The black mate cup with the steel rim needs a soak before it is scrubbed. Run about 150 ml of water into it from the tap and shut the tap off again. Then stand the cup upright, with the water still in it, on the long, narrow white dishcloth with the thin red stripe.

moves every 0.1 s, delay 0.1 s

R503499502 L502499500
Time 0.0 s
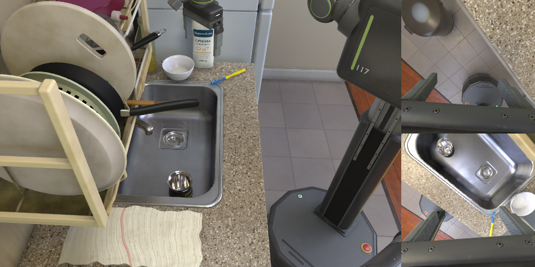C547 R497640472500600500432500574110e530567536 L561697302500600500433500574110e618664343

hold
R504501502500498500500
R506505502499495500500
R508509502498493499500
R509512502497490499500
R510515500497488500500e490541513
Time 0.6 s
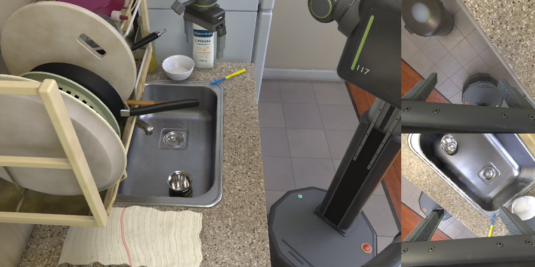C547 R499643472501600498427502568110e528572538 L561697302500600500433500574110e618664343

R511517496497487501500e489542510
R512516492496485502500e489549506
R511515488495485503500
R510513485495486504500
R509511484496487505500
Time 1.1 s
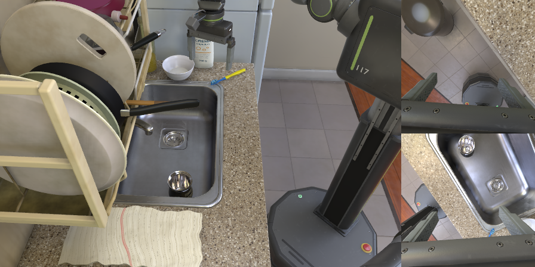C547 R503653466500600491411504546110e523596543 L561697302500600500433500574110e618664343

R507508484496489504500
R506505486496492504500
R506503489497494503500
R505501494
R503500498499499501500
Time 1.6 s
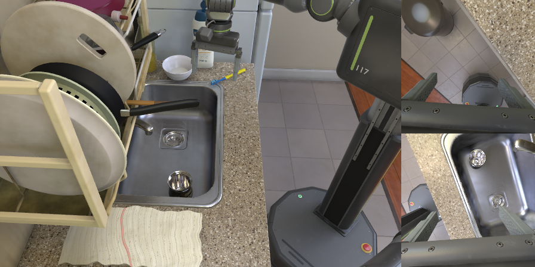C547 R506657458495599483405500530110e518618539 L561697302500600500433500574110e618664343

hold
hold
hold
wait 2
R503498502
hold
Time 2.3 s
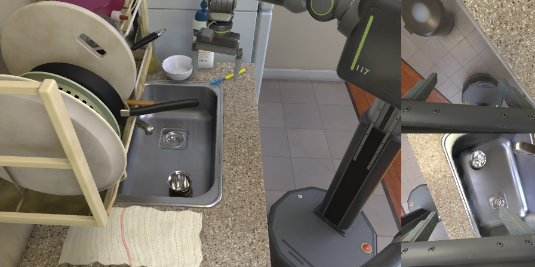C547 R506657458495598483404500529110e518620538 L561697302500600500433500574110e618664343

hold
hold
hold
R497511496498501500500
R493524490496502501500
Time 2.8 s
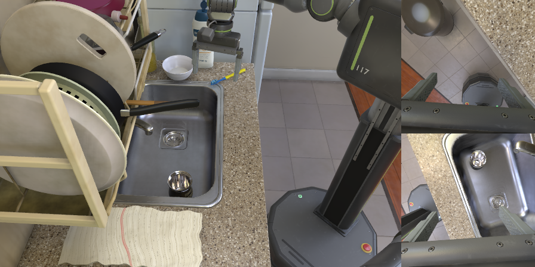C547 R506657458494598482404500530110e518618539 L561697302500600500433500574110e618664343

R489535486495503502500
R486542483494504503500
R486544482494504503500
R486544482494504503497
R486544481494504503500
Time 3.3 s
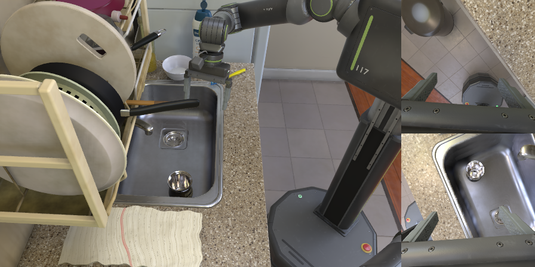C547 R499679449490596473406501535110e523649530 L561697302500600500433500574110e618664343

R485545481494504503496
R485544481493504504500
R485544481493504504500
R485544481494503504500
R485544481494503504500
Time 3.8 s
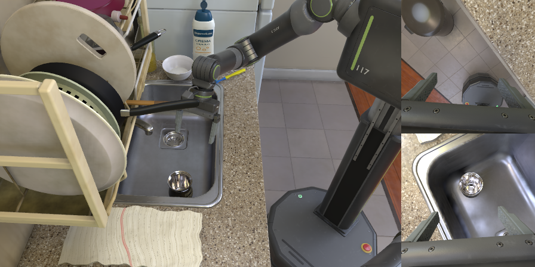C547 R490704438483591462409501542106e538674518 L561697302500600500433500574110e618664343

R486544480495503503500
R487542480496503503497
R489536482497502503497
R492528486498501502497
R496515493499501501497
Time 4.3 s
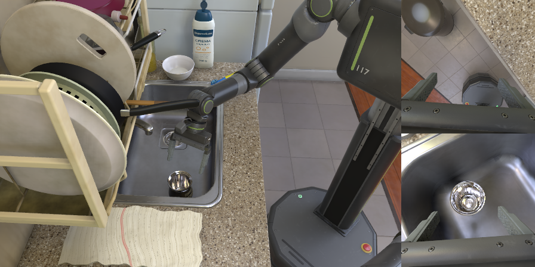C547 R483727428478587456411500546106e548686504 L561697302500600500433500574110e618664343

R499503498500500501497
hold
hold
hold
hold
hold
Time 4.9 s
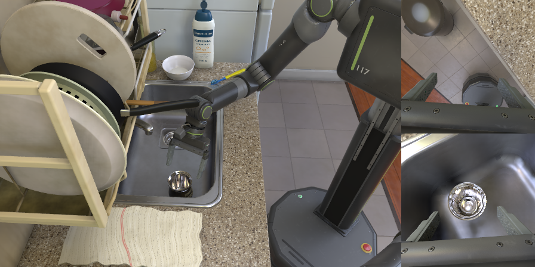C547 R482729427477587456411500546103e548687501 L561697302500600500433500574110e618664343

hold
R500499500
hold
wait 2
R499510494499501500500
R496522488
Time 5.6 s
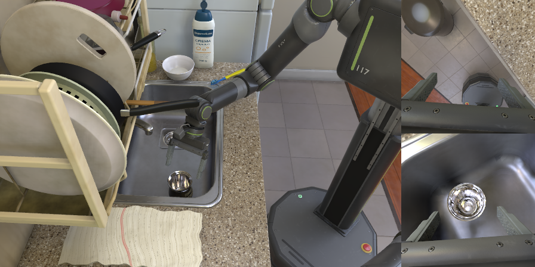C547 R481730426477587456411500546103e548687501 L561697302500600500433500574110e618664343

R494529484
R493530483 L501500500
R494526485
R496519490
R498509496
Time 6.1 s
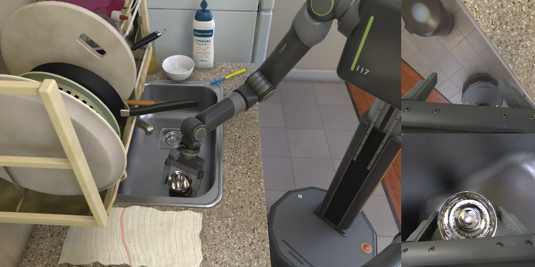C547 R478745418477587456411500546103e548689489 L561697302500600500433500574110e618664343

R500501499
hold
R502499500500500500460
R502499500500500500460
R501499500500500500460
hold
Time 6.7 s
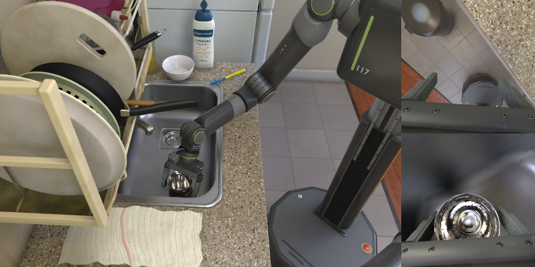C547 R477747417477587456412500547103e547689487 L561697302500600500433500574110e618664343

R501499501500500500465
hold
hold
R501499500
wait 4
R497487502
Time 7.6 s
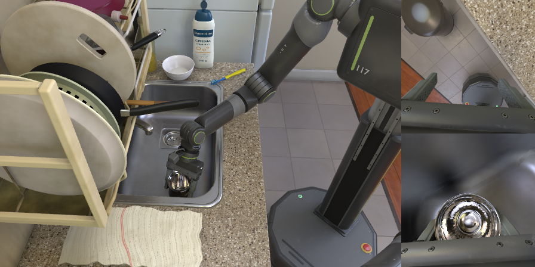C547 R477747417477587456412500547078e547689487 L561697302500600500433500574110e618664343

R491475506
R481471512
R473474517
R469485520
R470500521
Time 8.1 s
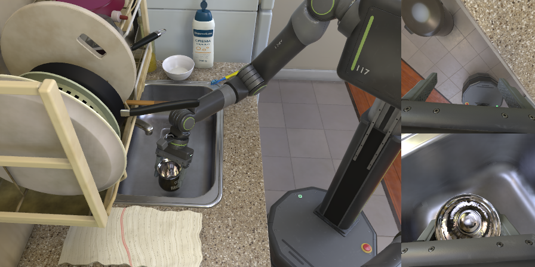C547 R467736423477587456411500546078e540685491 L561697302500600500433500574110e618664343

R473514520
R478523517
R487523511
R496517505
R501509502
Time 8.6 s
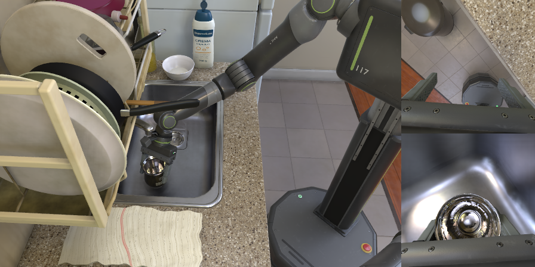C547 R455746431477587455411501546078e531679490 L561697302500600500433500574110e618664343

R501501501
hold
hold
R501499500500500500526
hold
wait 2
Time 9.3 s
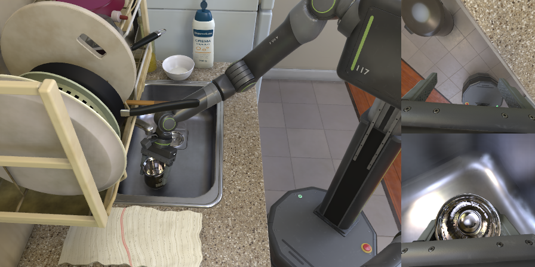C547 R455747432477587455411500546078e531679488 L561697302500600500433500574110e618664343

hold
R502499500
R503497501
R505486506499501500500
R506473512498503501500
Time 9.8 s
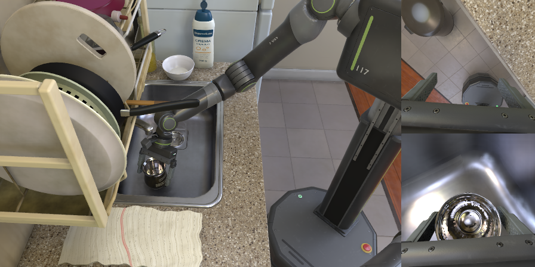C547 R456745432477586455412501547104e531679491 L561697302500600500433500574110e618664343

R507464517496507503500
R508460519493510505500
R506463516491512506500
R503468512491514506500
R501472510491514507500
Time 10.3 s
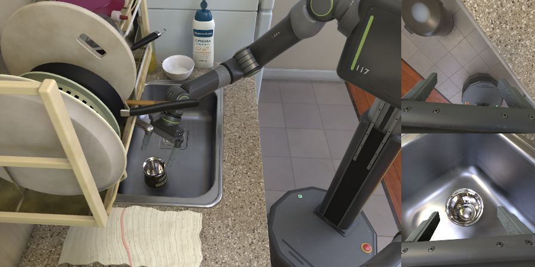C547 R458728441463579451421500561104e538679509 L561697302500600500433500574110e618664343

R500474510491514508500
R500476511492514509500
R499477512492514509492
R499477512492513510500
R498477512493513510484
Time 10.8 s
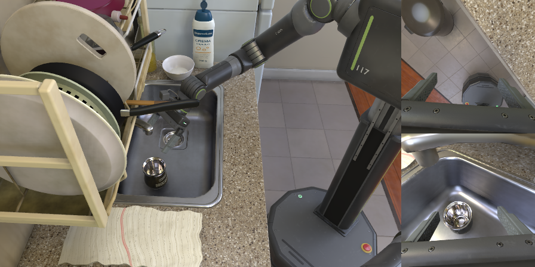C547 R457714447438563453440500580104e545678521 L561697302500600500433500574110e618664343

R498478512494514510500
R497479513494514511491
R497480514494513511500
R497480515495513511491
R497480515496513512500
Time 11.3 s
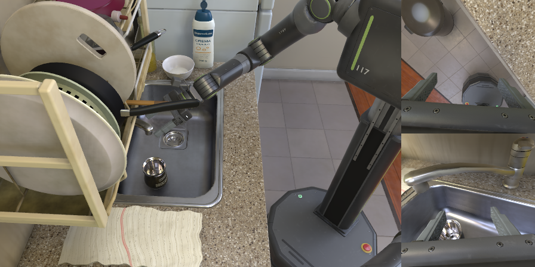C547 R455703454417544465462501592074e551679526 L561697302500600500433500574110e618664343

R496480515497513513492
R496481515497513513500
R496481516497513513491
R494481517498513513500
R492482517499513513492
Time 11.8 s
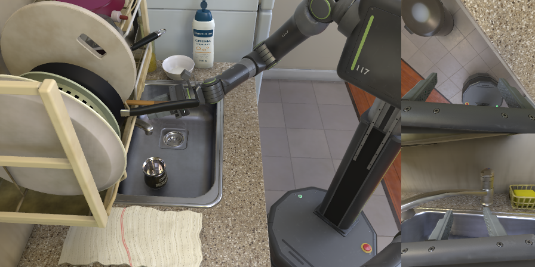C547 R452693463403521485485501599054e556682524 L561697302500600500433500574110e618664343

R489483515499512513500
R485484514500510512500
R479488511500508509500
R478492508500505505500
R486495504500502502500
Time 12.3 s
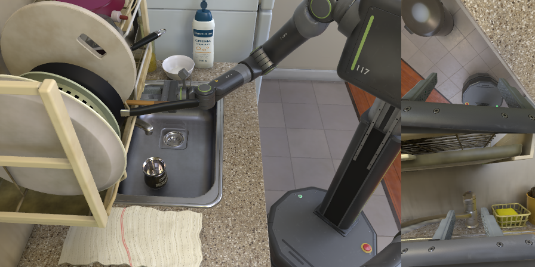C547 R443686470400502504504501600046e553683518 L561697302500600500433500574110e618664343

hold
hold
hold
hold
hold
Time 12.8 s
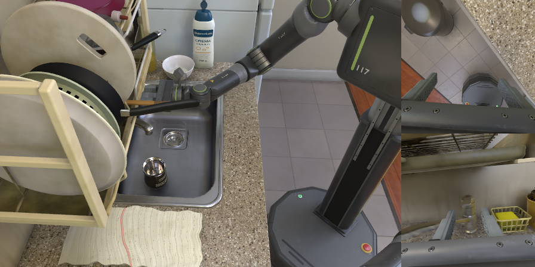C547 R440685471400501505505501600046e550682517 L561697302500600500433500574110e618664343

R501500499
R502500499
hold
hold
hold
R490497500501500501500
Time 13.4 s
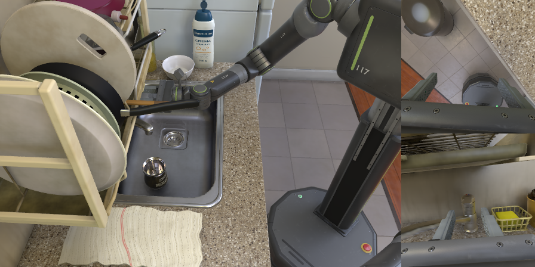C547 R440685470400501505505501600046e550683517 L561697302500600500433500574110e618664343

R478496501501500501497
R471496501
R469497501
R474498501
R483498501
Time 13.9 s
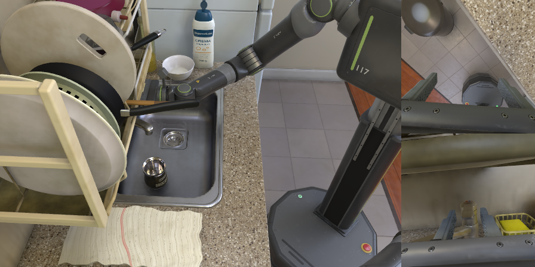C547 R426684471400500505505500600043e541680513 L561697302500600500433500574110e618664343

R492498501
R499498501
hold
R502498500500500500467
hold
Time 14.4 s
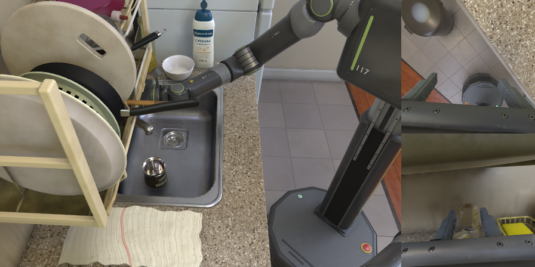C547 R423684471400500505505500600043e538678511 L561697302500600500433500574110e618664343

hold
hold
R502499500
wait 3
R501495500
R499490500
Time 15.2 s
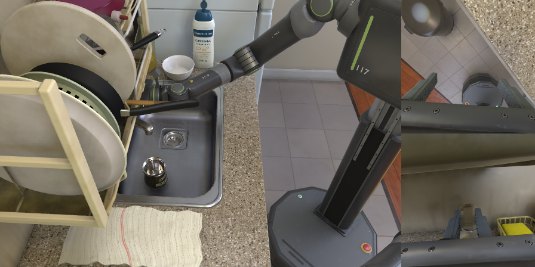C547 R423684471400500505505500600024e538678511 L561697302500600500433500574110e618664343

R498486500
R498487500
R499491500
R500494500500500501500
hold
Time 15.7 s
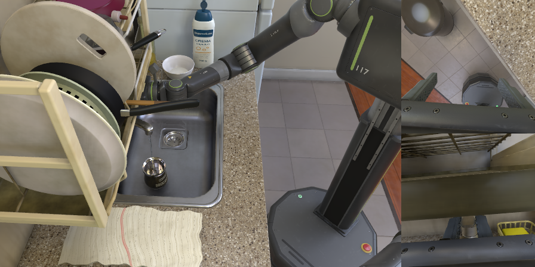C547 R421680471400500505505500600024e536677512 L561697302500600500433500574110e618664343

hold
R502498500
hold
hold
hold
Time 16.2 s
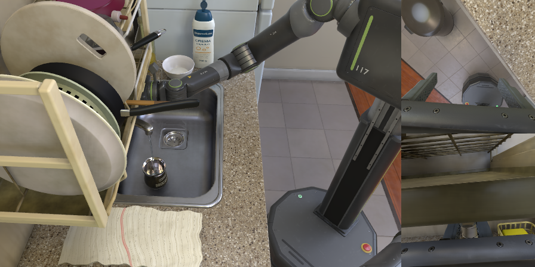C547 R421680471400500505505500600024e536676512 L561697302500600500433500574110e618664343

hold
hold
hold
hold
hold
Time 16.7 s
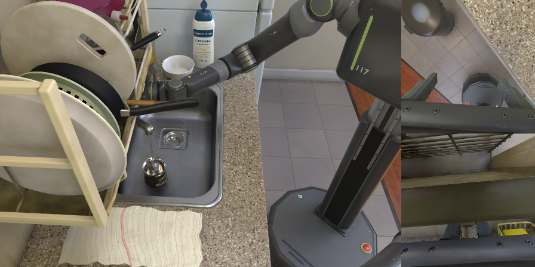C547 R421680471400500505505500600024e536676512 L561697302500600500433500574110e618664343

hold
hold
hold
hold
hold
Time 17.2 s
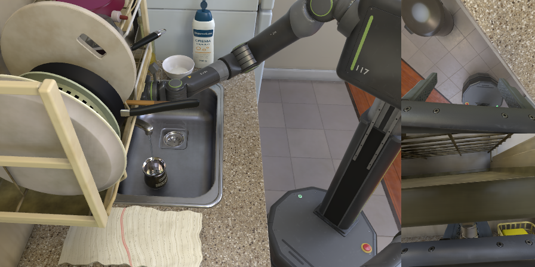C547 R421680471400500505505500600024e536676512 L561697302500600500433500574110e618664343

hold
hold
hold
hold
hold
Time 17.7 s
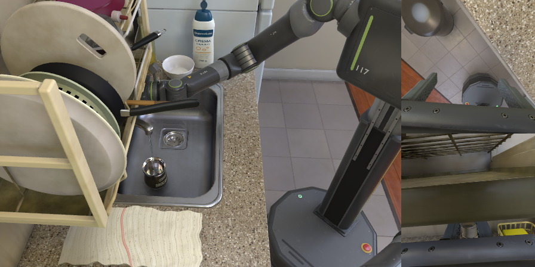C547 R421680471400500505505500600024e536676512 L561697302500600500433500574110e618664343

hold
hold
hold
hold
hold
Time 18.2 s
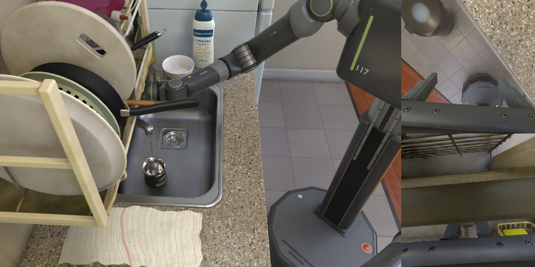C547 R421680471400500505505500600024e536676512 L561697302500600500433500574110e618664343

hold
hold
hold
hold
hold
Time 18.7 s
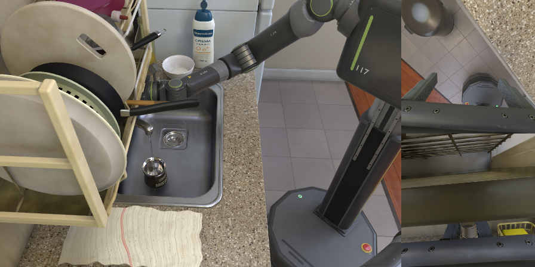C547 R421680471400500505505500600024e536676512 L561697302500600500433500574110e618664343

hold
hold
hold
hold
hold
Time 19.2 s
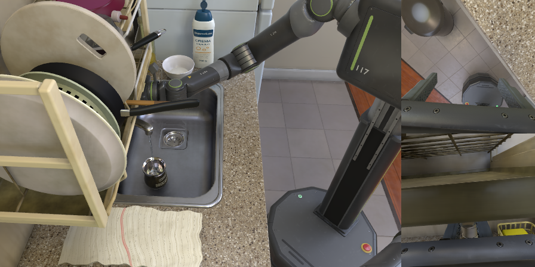C547 R421680471400500505505500600024e536676512 L561697302500600500433500574110e618664343

hold
hold
hold
hold
hold
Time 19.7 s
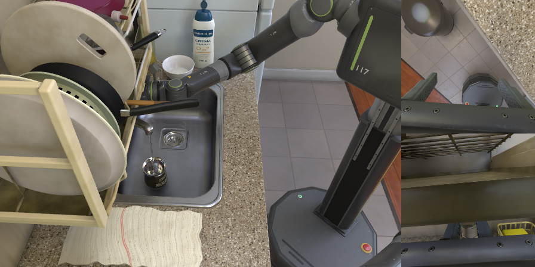C547 R421680471400500505505500600024e536676512 L561697302500600500433500574110e618664343

hold
hold
hold
hold
hold
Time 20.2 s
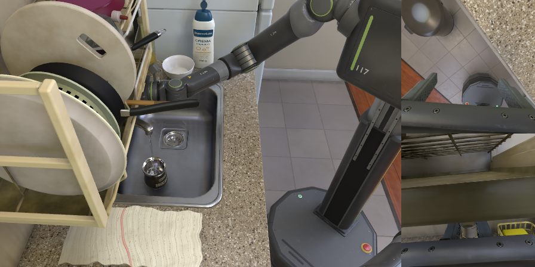C547 R421680471400500505505500600024e536676512 L561697302500600500433500574110e618664343

hold
R502499500
R504503500
R506508500
R507513500
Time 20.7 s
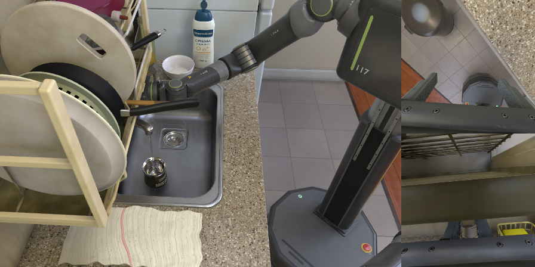C547 R421680471400499504504500600024e536677511 L561697302500600500433500574110e618664343

R506513500
R504508500
R503504500
hold
hold
